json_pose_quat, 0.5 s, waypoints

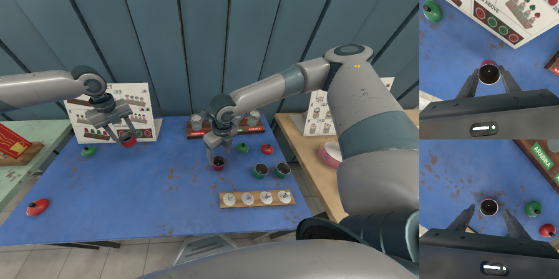R 459 -136 80, 0 0 -100, 42 -91 0, 82. L 599 239 139, 0 0 -100, 50 -86 -1, 57. Base. Head -13 49. Camera 132 -17 595, 64 -15 -75, -22 -97 0
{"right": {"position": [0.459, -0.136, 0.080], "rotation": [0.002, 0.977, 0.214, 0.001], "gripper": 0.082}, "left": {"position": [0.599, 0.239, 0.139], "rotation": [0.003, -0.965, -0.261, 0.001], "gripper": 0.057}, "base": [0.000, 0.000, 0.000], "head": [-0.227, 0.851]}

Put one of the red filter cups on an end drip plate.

{"right": {"position": [0.460, -0.137, 0.080], "rotation": [0.000, 0.977, 0.214, 0.000]}, "left": {"position": [0.672, 0.052, 0.164], "rotation": [0.000, -0.965, -0.261, 0.000], "gripper": 0.050}}
